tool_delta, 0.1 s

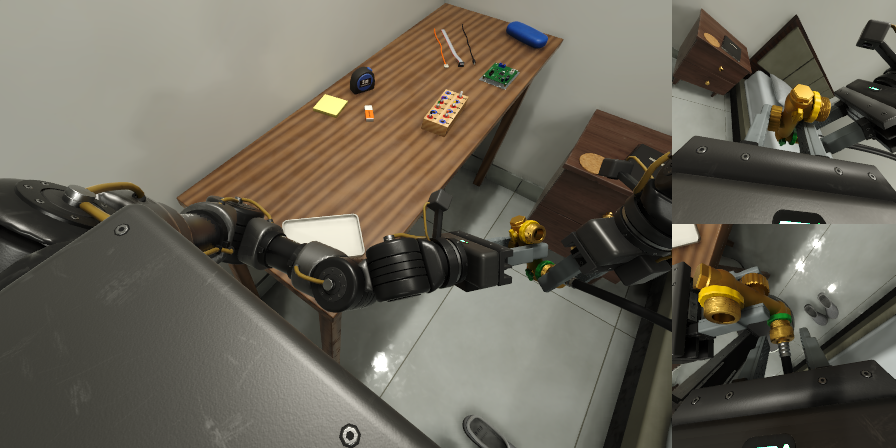R 314 438 224, -18 98 1, 96 18 23, 43. L 280 442 279, 96 13 26, 28 -64 -71, 36. Camera 644, 0 81 59, 100 0 0

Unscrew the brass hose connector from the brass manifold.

R499499500533500532500 L500501500500500500464
